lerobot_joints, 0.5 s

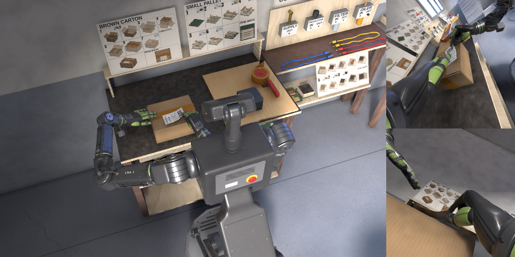R joints 13 8 -55 100 -96 -39 102, 488 75 139, 92 31 -26, 25 7 97, 0, tips 15 46 123, 16 54 125, 6 45 63, -10 43 56, -22 42 51. L joints 46 63 -39 87 115 -73 -63, 479 306 133, 8 -22 -97, -29 93 -23, 29, tips 56 -104 74, 26 -143 97, 5 -153 102, -17 -142 101, -40 -124 85. Torso joints 360. Base. Camera -690 320 1481, 62 -15 -77, -31 -95 -6
{"right_j1.pos": 13.3, "right_j2.pos": 8.4, "right_j3.pos": -54.9, "right_j4.pos": 100.1, "right_j5.pos": -96.3, "right_j6.pos": -38.6, "right_j7.pos": 101.6, "right_grip.pos": 0, "right_thumb_x.pos": 14.7, "right_thumb_y.pos": 46.0, "right_thumb_z.pos": 122.6, "right_index_x.pos": 16.5, "right_index_y.pos": 53.6, "right_index_z.pos": 125.0, "right_middle_x.pos": 6.5, "right_middle_y.pos": 45.1, "right_middle_z.pos": 62.6, "right_ring_x.pos": -10.3, "right_ring_y.pos": 43.0, "right_ring_z.pos": 55.6, "right_little_x.pos": -22.2, "right_little_y.pos": 42.1, "right_little_z.pos": 51.1, "left_j1.pos": 45.6, "left_j2.pos": 63.4, "left_j3.pos": -38.5, "left_j4.pos": 86.9, "left_j5.pos": 114.7, "left_j6.pos": -72.5, "left_j7.pos": -63.0, "left_grip.pos": 30, "left_thumb_x.pos": 56.0, "left_thumb_y.pos": -103.9, "left_thumb_z.pos": 74.1, "left_index_x.pos": 26.3, "left_index_y.pos": -142.8, "left_index_z.pos": 97.0, "left_middle_x.pos": 4.5, "left_middle_y.pos": -153.3, "left_middle_z.pos": 102.1, "left_ring_x.pos": -17.2, "left_ring_y.pos": -141.9, "left_ring_z.pos": 101.4, "left_little_x.pos": -39.8, "left_little_y.pos": -123.5, "left_little_z.pos": 84.7, "t1.pos": 360.4, "forward.pos": 0.0, "left.pos": 0.0, "turn_left.pos": 0.0}

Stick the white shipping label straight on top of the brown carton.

{"right_j1.pos": 13.3, "right_j2.pos": 8.3, "right_j3.pos": -54.9, "right_j4.pos": 100.1, "right_j5.pos": -96.3, "right_j6.pos": -38.6, "right_j7.pos": 101.5, "right_grip.pos": 0, "right_thumb_x.pos": 26.2, "right_thumb_y.pos": 79.1, "right_thumb_z.pos": 102.6, "right_index_x.pos": 27.4, "right_index_y.pos": 11.6, "right_index_z.pos": 93.1, "right_middle_x.pos": 6.5, "right_middle_y.pos": 45.1, "right_middle_z.pos": 62.4, "right_ring_x.pos": -10.6, "right_ring_y.pos": 42.4, "right_ring_z.pos": 55.8, "right_little_x.pos": -21.8, "right_little_y.pos": 42.1, "right_little_z.pos": 51.3, "left_j1.pos": 42.2, "left_j2.pos": 59.3, "left_j3.pos": -41.0, "left_j4.pos": 92.3, "left_j5.pos": 108.9, "left_j6.pos": -64.9, "left_j7.pos": -58.5, "left_grip.pos": 30, "left_thumb_x.pos": 55.4, "left_thumb_y.pos": -103.5, "left_thumb_z.pos": 74.1, "left_index_x.pos": 26.3, "left_index_y.pos": -142.4, "left_index_z.pos": 97.4, "left_middle_x.pos": 4.5, "left_middle_y.pos": -152.7, "left_middle_z.pos": 102.5, "left_ring_x.pos": -18.1, "left_ring_y.pos": -144.7, "left_ring_z.pos": 97.7, "left_little_x.pos": -39.8, "left_little_y.pos": -123.5, "left_little_z.pos": 84.7, "t1.pos": 360.4, "forward.pos": 0.0, "left.pos": 0.0, "turn_left.pos": 0.0}
